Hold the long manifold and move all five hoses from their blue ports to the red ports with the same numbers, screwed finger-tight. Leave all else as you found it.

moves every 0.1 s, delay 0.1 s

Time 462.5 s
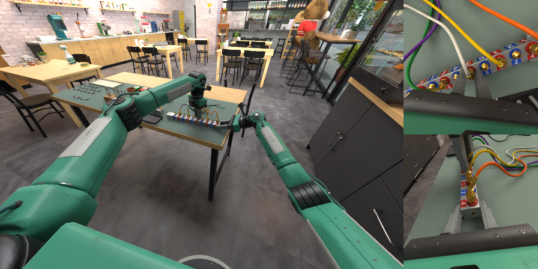C540 R527615404413537533535500594035e592611296 L500611415500600499566499425018e438561345

L500498498500456501500
L500498498500456501500
L500498498500456500500
L500499498500459500492
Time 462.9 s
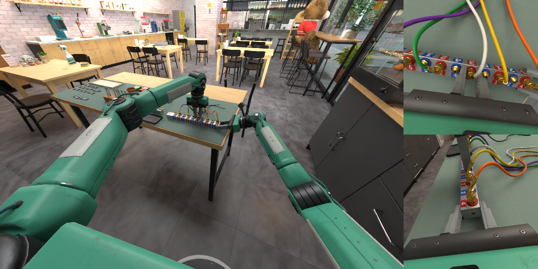C540 R527615404413537533535500594035e592611296 L500611415500600498598500481018e438562345

L500499499500474500500
L500499499501494500500
L500499499501516500493
L500499499500533500500
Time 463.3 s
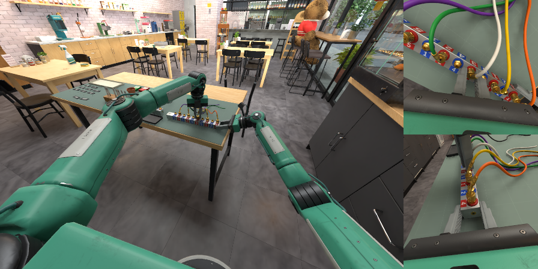C540 R527615404413537533535500594035e592611296 L500611415500600499600500494015e438562345

L500499499500541500500
L500499498500542500500
L500499498500542500500
L500499499500542500500
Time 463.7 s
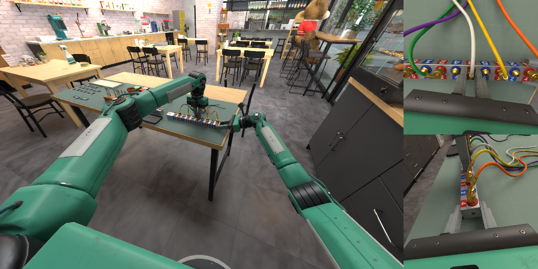C540 R527615404413537533535500594035e592611296 L499611415500600498578499437015e438561345

L501499499501542500500
L501499499501539500500
L501499498500525500500
R500499498
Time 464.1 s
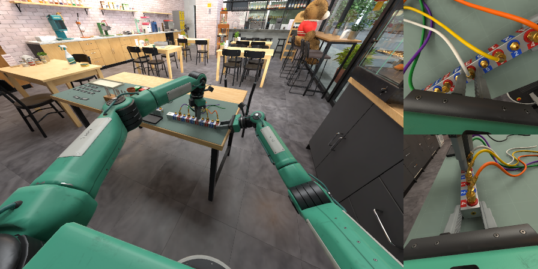C540 R527615404413537533535500593035e592611296 L499611415499600499537499407015e438561345

hold
hold
L502498499500501499510
L502498499500501499503
hold
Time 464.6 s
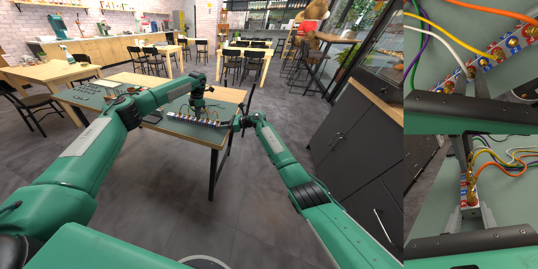C540 R527615404413537533536500593035e592611295 L500611415500600499535499406023e438561345

L500499498
hold
hold
L500499498500487500500
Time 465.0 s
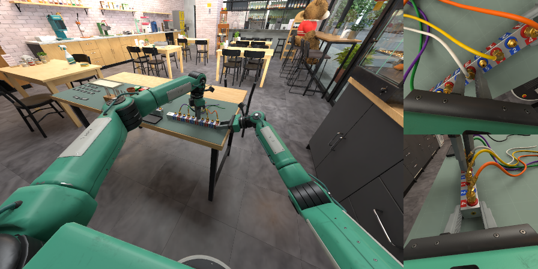C540 R527615404413537533535500593035e592611295 L500611415500600499535499406018e438561345

L500499498500465500500
L500498499500450500500
L500498499500446501500
L499495494500458501500
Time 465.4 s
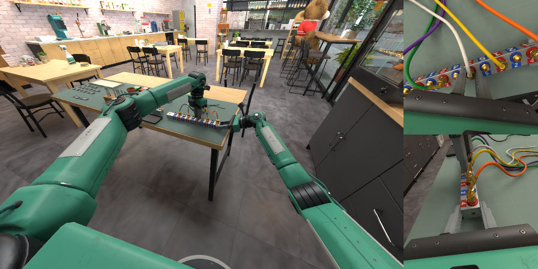C540 R527615404413537533536500593035e592611295 L499611415500600499579499438018e438561345

L497488487500479500500
L486485489
L472487499
L461492508500501500506
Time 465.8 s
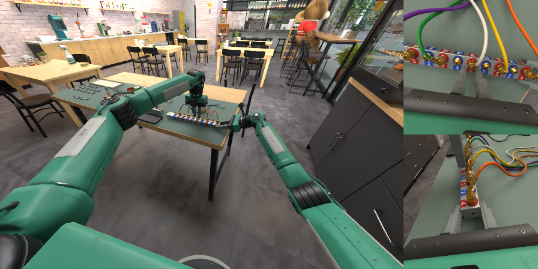C540 R527615404413537533536500593035e592611295 L495607412500600499593500463018e430560344

L457496513
L459499514
L466499513
L474500510
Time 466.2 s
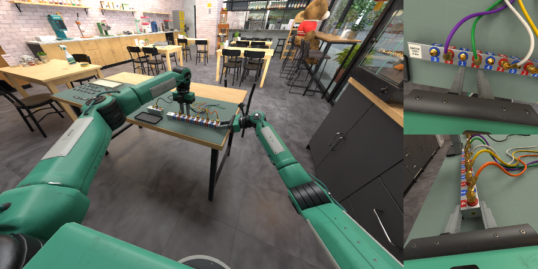C540 R527615404413537533536500593035e592611295 L478606418500600499593499462024e423559343

L481501508
L488501505
L495500502
hold
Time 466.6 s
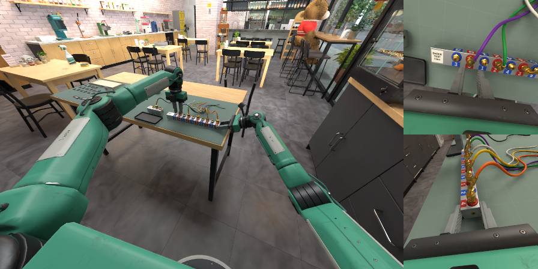C540 R527615404413537533536500593035e592611295 L470607421500600499593499462024e422560342

hold
hold
hold
L502504500500499500500
L502509502
